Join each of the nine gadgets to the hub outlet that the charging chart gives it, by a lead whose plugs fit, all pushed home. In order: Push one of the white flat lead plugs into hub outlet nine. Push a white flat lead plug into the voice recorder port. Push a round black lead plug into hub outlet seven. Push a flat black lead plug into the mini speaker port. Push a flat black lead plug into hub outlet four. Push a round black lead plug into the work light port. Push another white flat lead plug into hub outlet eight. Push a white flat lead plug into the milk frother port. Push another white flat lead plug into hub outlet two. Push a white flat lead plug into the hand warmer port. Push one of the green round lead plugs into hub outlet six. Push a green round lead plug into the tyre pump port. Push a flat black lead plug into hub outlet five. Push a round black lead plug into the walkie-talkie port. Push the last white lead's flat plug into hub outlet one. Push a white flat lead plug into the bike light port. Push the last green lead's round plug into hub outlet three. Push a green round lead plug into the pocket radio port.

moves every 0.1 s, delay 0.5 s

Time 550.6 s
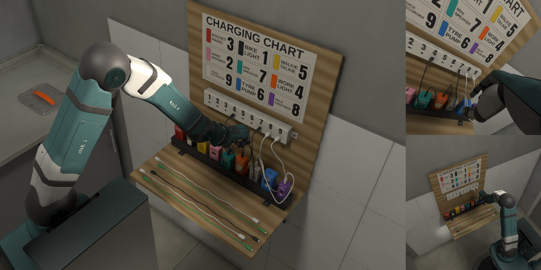C543 R526724478511597522587480545015t515526624i515568625m506543574e452611418

hold
hold
hold
hold
hold
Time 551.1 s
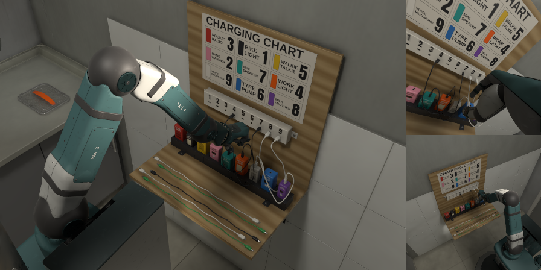C543 R526724480509597522584480551015t515526624i515568625m506543574e456611415

hold
R493505505500499501500t500504500i500495500
R485511510500498502500
R476519516500496502500t500504500i500495500
R470523520501495503500t500504500i500495500
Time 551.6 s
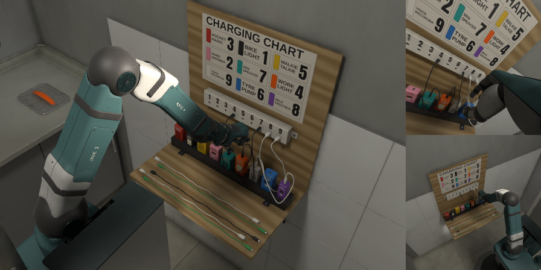C543 R526724480509597522584480551015t515526624i515568625m506543574e456611415

R467525522501495503500i500495500
R466525523500494504500t500503500i501494500
R465526523500494504500t500503500
R465526524501494504500t500504500
R465525524500494504500t500504500i500499500
